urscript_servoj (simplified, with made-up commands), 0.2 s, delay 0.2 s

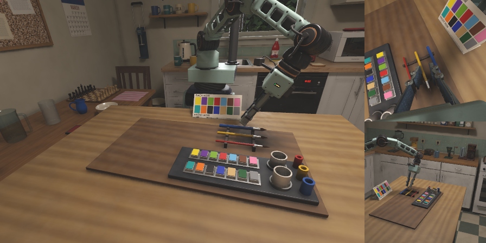R joints -32 59 8 58 -28 86 -38, 545 245 95, -6 -49 -87, -99 12 0, 27. Torso joints 435. Base. Camera 1168 230 383, -84 -30 -45, -32 95 -4
servoj([-0.5544, 1.0352, 0.1454, 1.0056, -0.4891, 1.5028, -0.6684])
rq_move(206)
set_torso([0.435])
set_base([0.000, 0.000, 0.0000])

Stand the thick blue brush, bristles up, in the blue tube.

servoj([-0.6413, 1.0151, 0.1134, 1.2001, -0.6140, 1.4687, -0.6397])
rq_move(211)
